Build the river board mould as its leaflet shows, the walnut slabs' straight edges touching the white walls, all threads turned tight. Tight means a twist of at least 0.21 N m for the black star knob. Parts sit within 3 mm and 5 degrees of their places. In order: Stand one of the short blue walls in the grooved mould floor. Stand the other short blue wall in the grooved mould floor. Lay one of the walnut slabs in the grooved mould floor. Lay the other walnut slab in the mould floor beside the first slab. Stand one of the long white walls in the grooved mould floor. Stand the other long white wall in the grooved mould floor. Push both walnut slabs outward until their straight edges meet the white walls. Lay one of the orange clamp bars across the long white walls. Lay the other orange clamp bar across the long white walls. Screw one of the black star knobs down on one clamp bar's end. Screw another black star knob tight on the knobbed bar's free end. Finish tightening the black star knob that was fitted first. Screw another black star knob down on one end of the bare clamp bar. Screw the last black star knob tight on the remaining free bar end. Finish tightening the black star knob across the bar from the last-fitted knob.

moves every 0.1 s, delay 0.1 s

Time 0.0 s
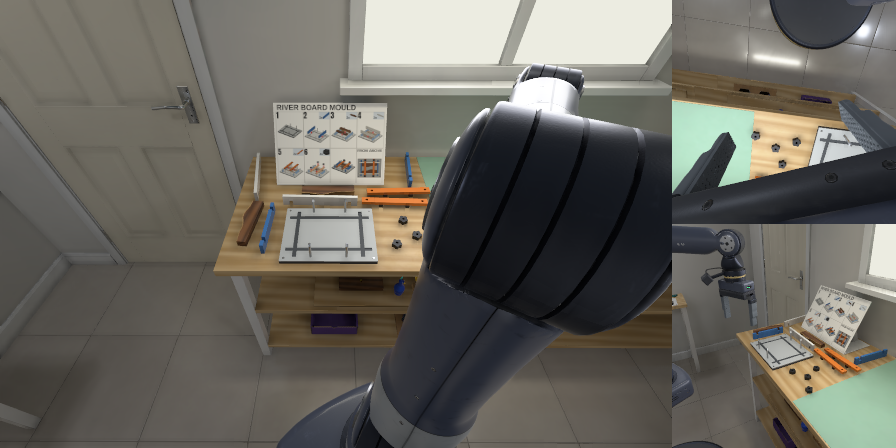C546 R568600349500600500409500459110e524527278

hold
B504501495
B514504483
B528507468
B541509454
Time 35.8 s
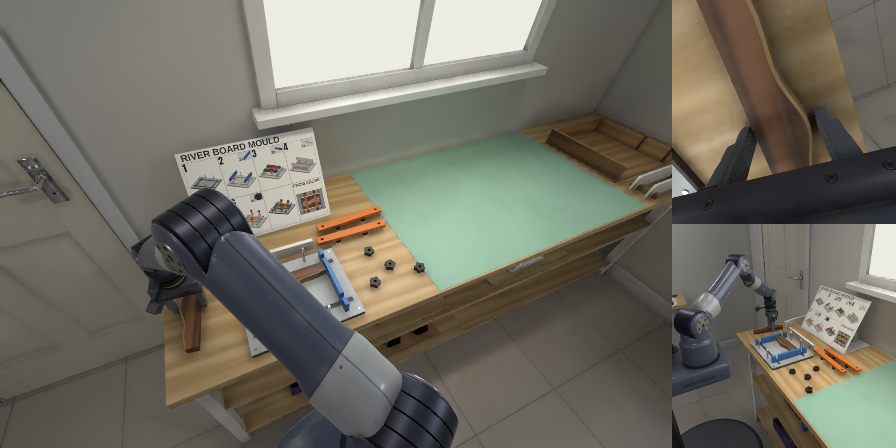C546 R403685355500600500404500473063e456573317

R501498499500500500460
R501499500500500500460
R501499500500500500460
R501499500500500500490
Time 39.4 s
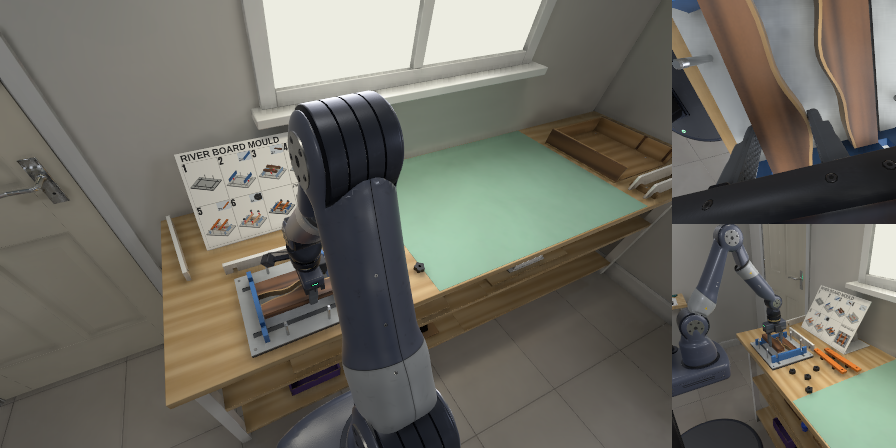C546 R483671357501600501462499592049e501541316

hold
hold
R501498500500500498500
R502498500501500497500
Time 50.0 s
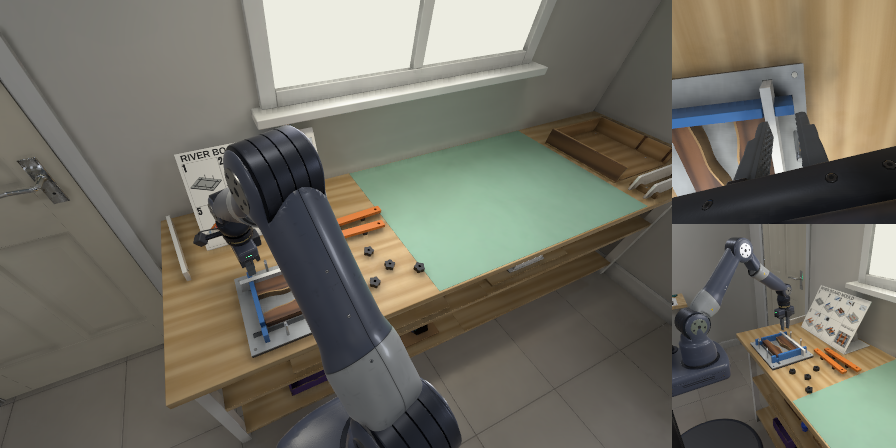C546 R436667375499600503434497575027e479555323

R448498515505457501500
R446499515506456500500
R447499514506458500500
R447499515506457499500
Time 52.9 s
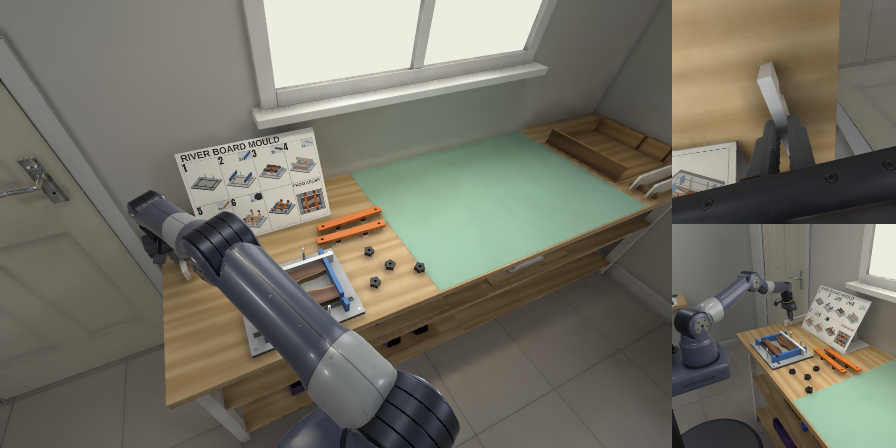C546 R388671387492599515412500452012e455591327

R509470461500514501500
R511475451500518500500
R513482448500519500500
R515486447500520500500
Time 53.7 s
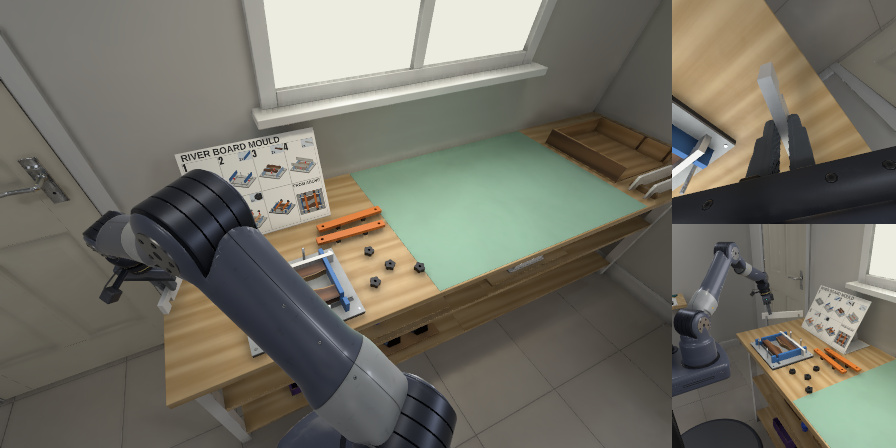C546 R403658352500598517400499510012e465555305

R552491488499528499500
R554493490499528499500
R555495490500528499500
R555497490500528499500
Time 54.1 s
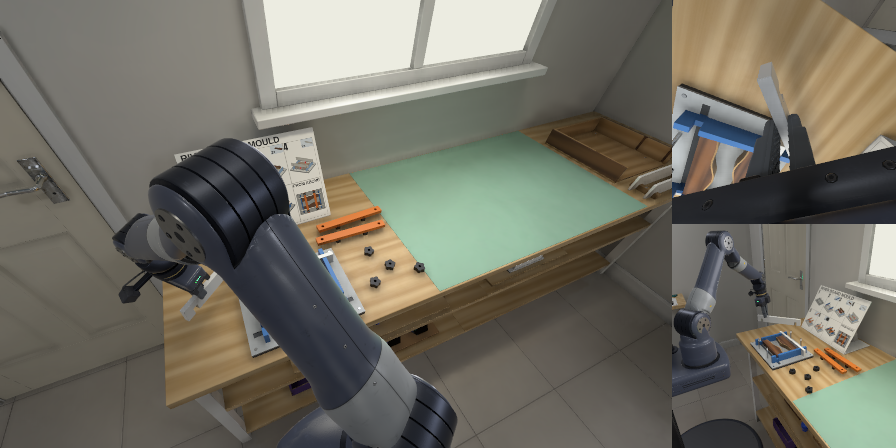C546 R426655346507599515413499549012e476545301

R555499490500528499500
R554502491500527499500
R553505491500527499500
R550508491501526499500
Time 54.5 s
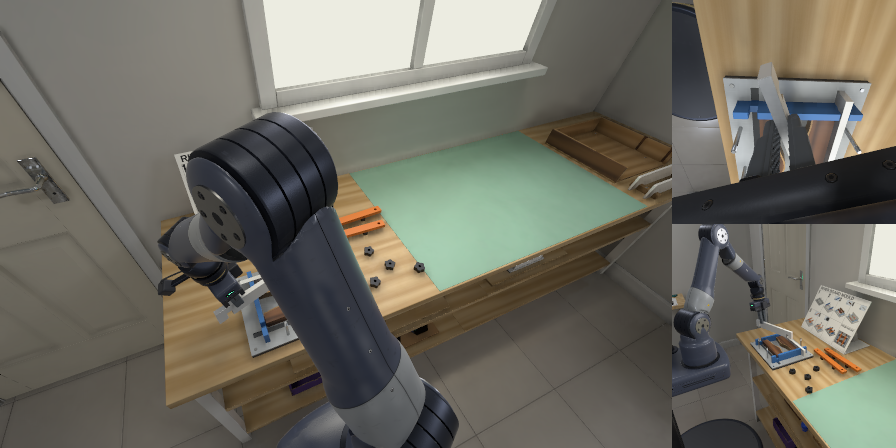C546 R451657341514599510444500583012e487538299

R545512492501523499500
R530516495500515499500
R515518498500507499500
R506512499500503499500
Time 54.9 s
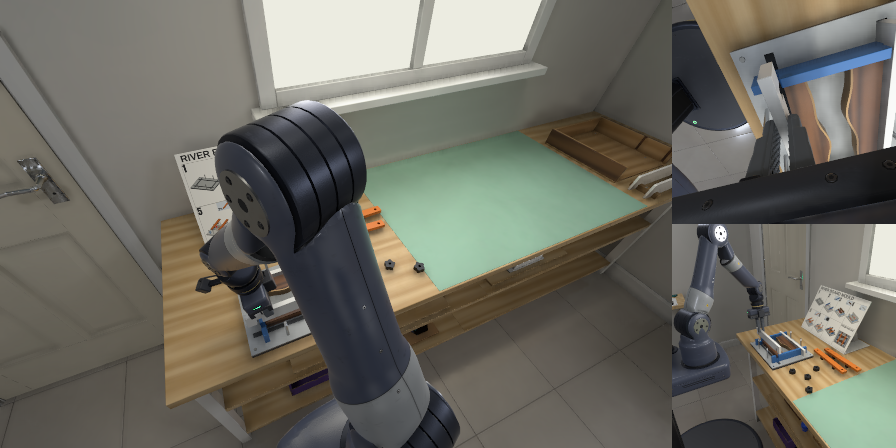C546 R462663339516598507461500592012e489538301

hold
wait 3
R500499500
R500500500
R500500500
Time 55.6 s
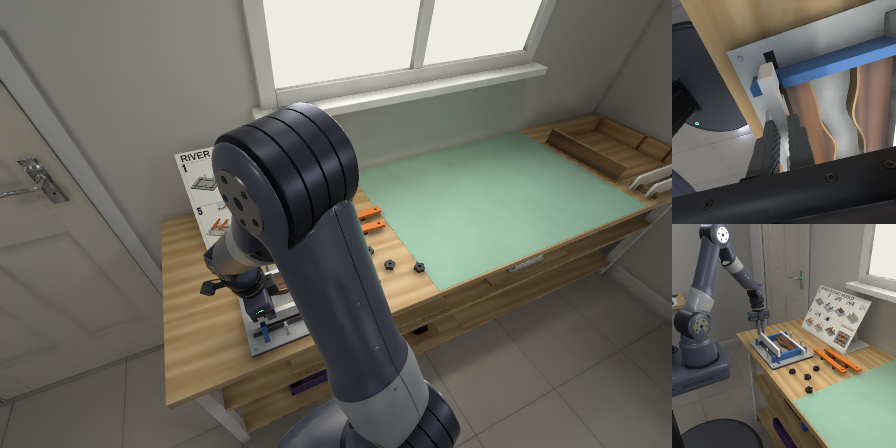C546 R462665339516598507462500592012e489538302

hold
hold
R501500500
R500501500
R500504500
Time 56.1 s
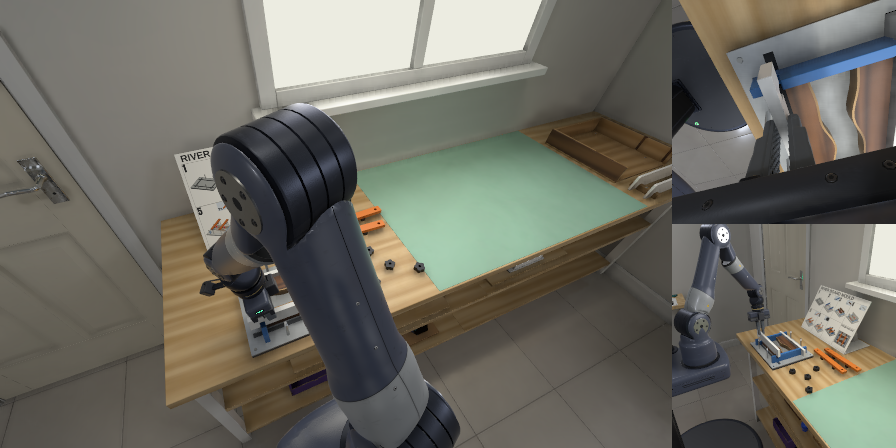C546 R462665339516598507462500592012e489539302

R501507500
R501510500
R501511500
R501511500
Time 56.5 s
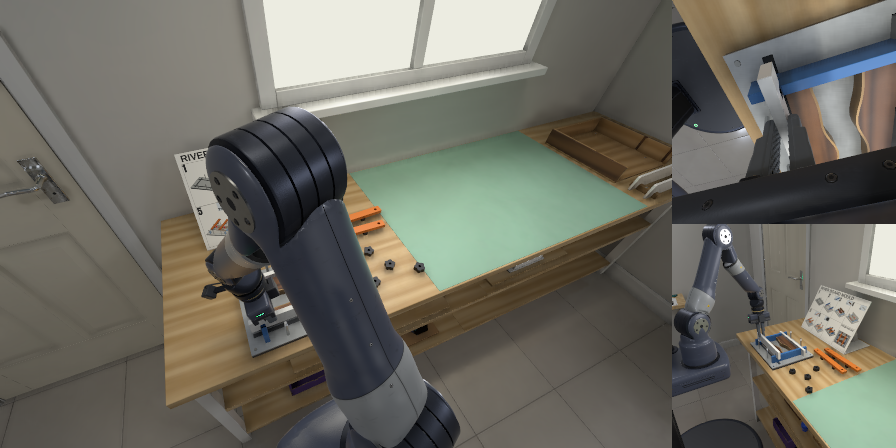C546 R462669339516598507462500592012e486541304

R501509500
R501510500
R501511500
R501510500
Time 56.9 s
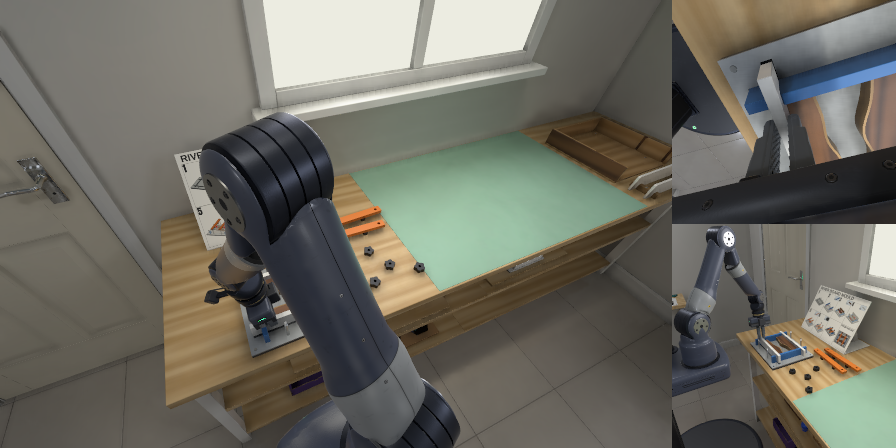C546 R462675339516598507462500592012e483543307

R501508500
hold
R501502499
hold
hold
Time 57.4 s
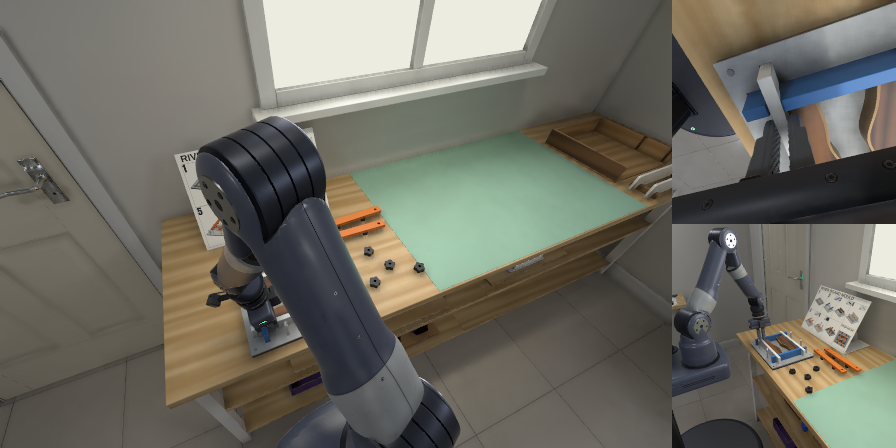C546 R461676340516598507462500592012e482544308

R501502500500499500510
R501502500500499500509
hold
hold
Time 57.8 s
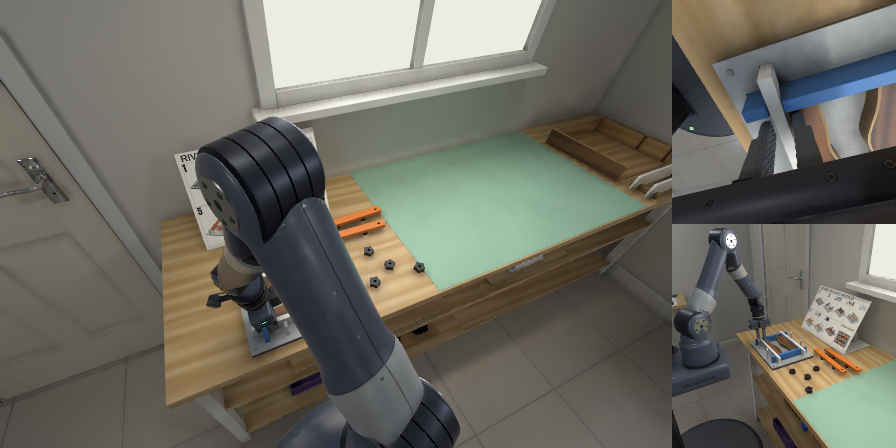C546 R462676340516598507461500592021e482544308

R501494499
R501484499
R505477508499500502480
R512477523498500504500
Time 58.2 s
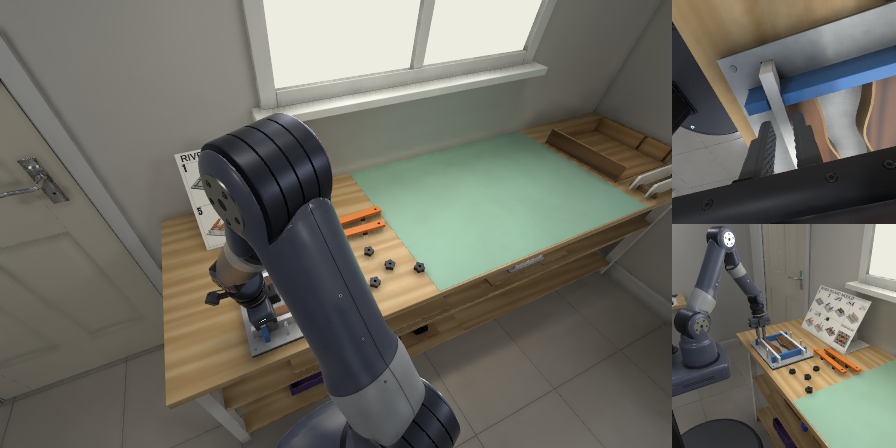C546 R463670342514599506461500592007e486541306

R517484535497500506500
R520492542497500508500
R520503540497501508500
R517511534498500506500
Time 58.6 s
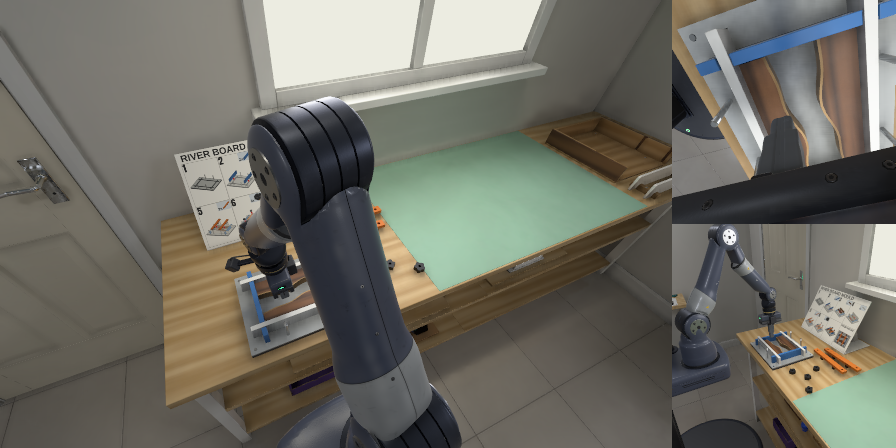C546 R470667357504600502461500592000e495541313

R512518525499500504500
R506523512
R502524503500500501500
R500522500
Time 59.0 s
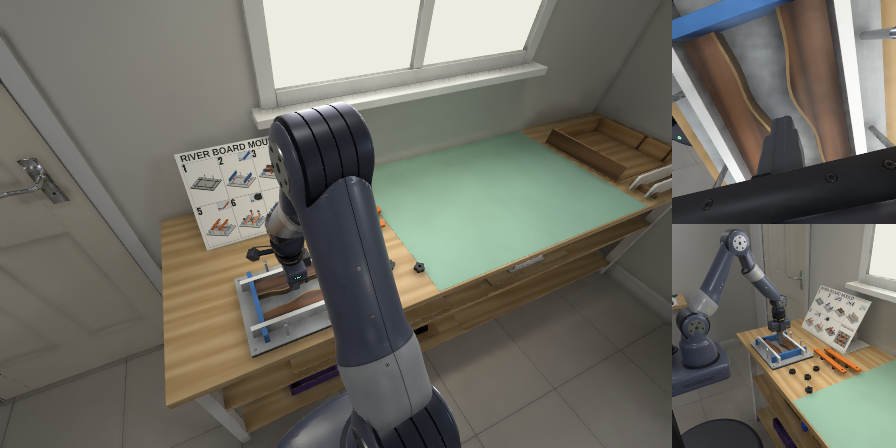C546 R473678364500600500461500592000e494547322

R500515500500500500526
hold
hold
R501499499
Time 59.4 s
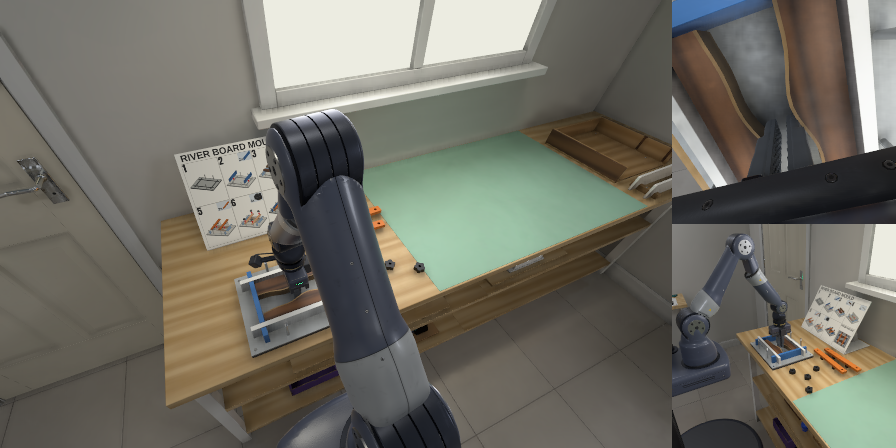C546 R473681363501600500461500592017e493550325

hold
hold
hold
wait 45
R500500500501501500492
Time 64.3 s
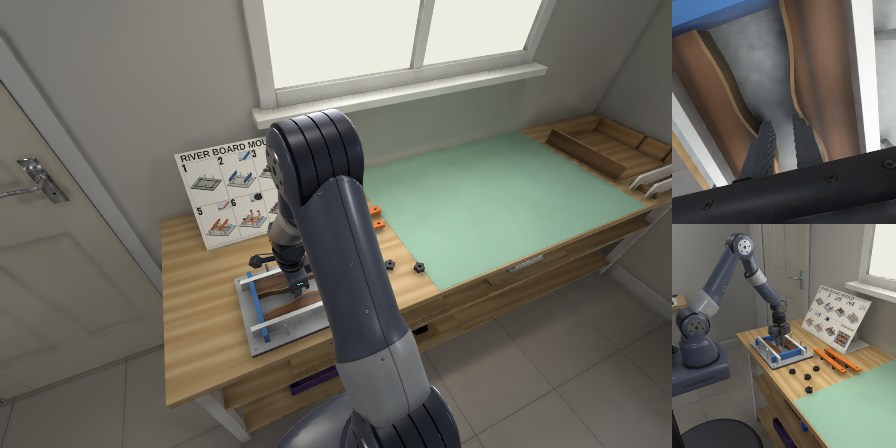C546 R473681363501600500461500592021e493550325

hold
hold
hold
R501493500
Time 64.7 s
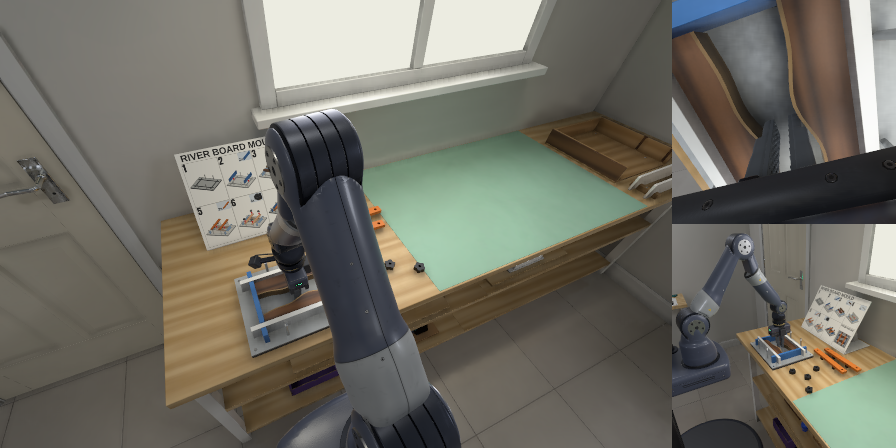C546 R473681363501600501461500592013e493550325

R502481501
R507472511500500501528
R514470525
R521476537500501500500
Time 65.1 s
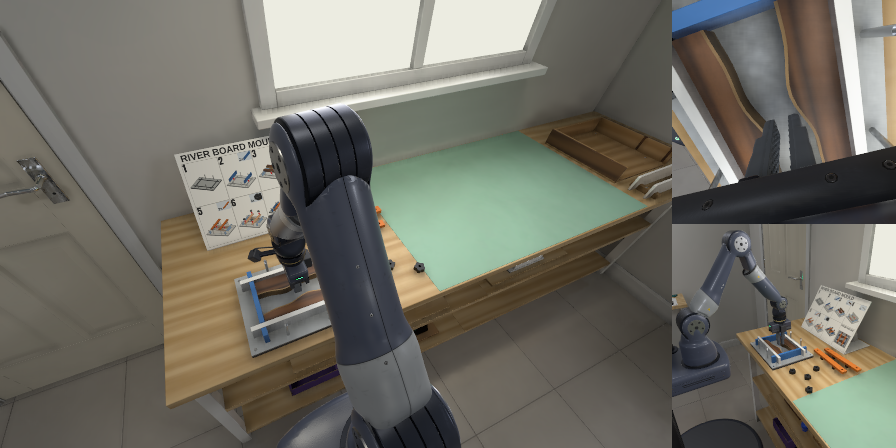C546 R476671369500600501461499592023e498545322

R525485545
R527493548499501500500
R527498547
R527500548500501500500
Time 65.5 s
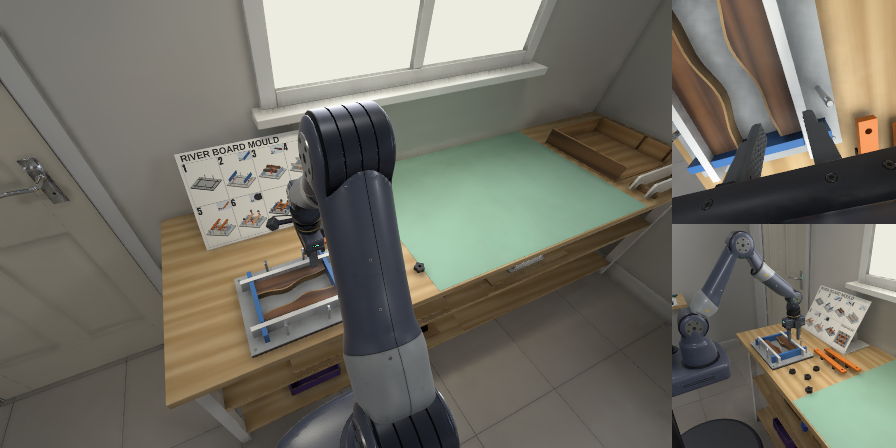C546 R485667386500600500463500593041e504550330

R527501548
R526504547501501500500
R526508547
R522514538
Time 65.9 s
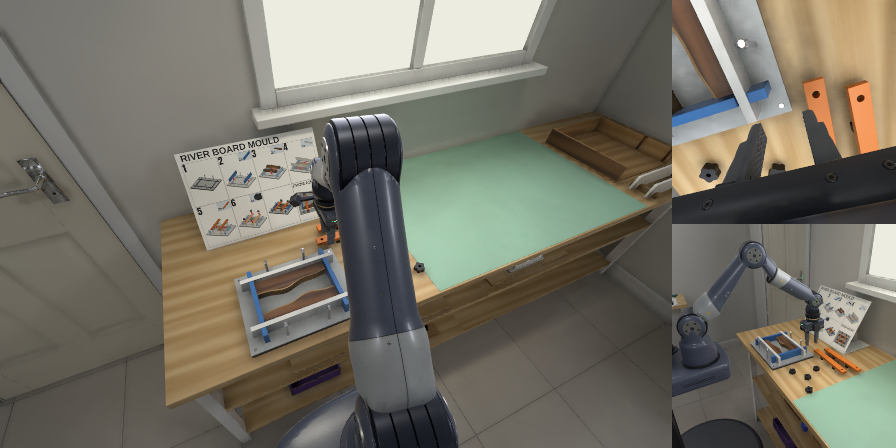C546 R498669410500600500464500593041e509561342

R514519523
R506516510501501500500
R502508503
hold
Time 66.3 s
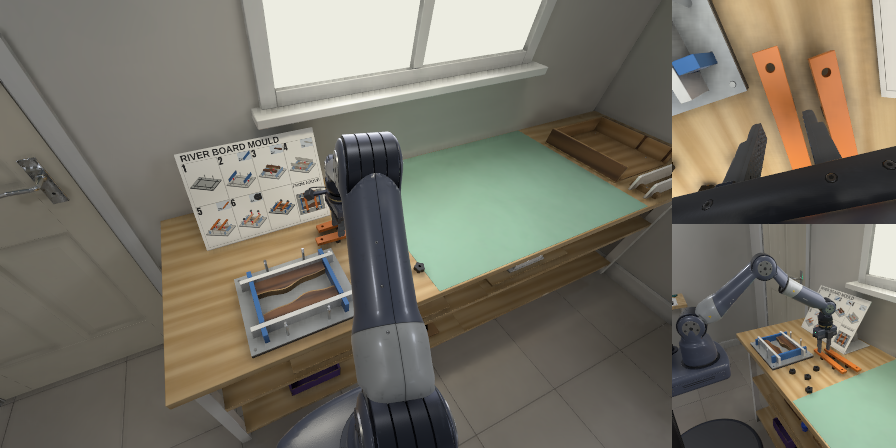C546 R502675416500600500465500594041e511568347

hold
hold
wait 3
R500499498
hold
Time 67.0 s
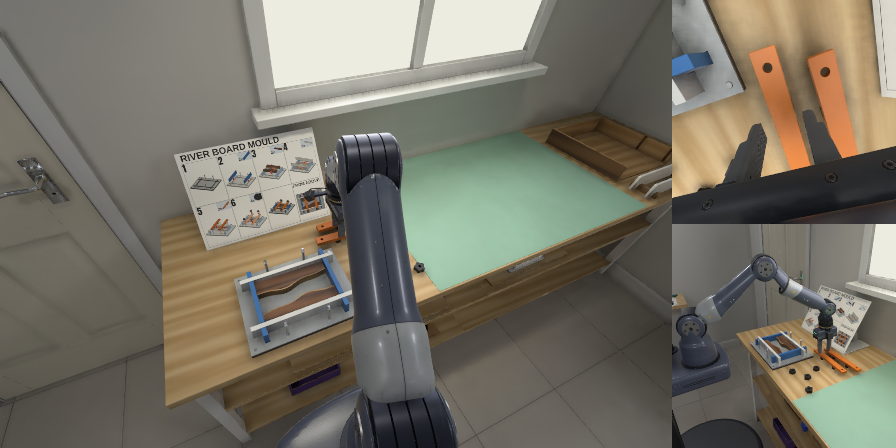C546 R502675416500600500465499594041e511568347

R500499499
hold
R500501499
R499509499
R498517499
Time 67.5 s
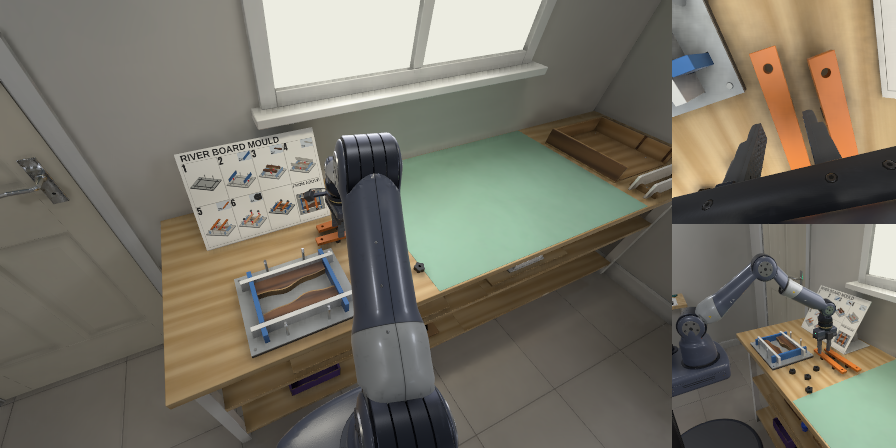C546 R502677416500600500465499594041e511569348

R498520499
R499517499
R500510499500500500500
hold
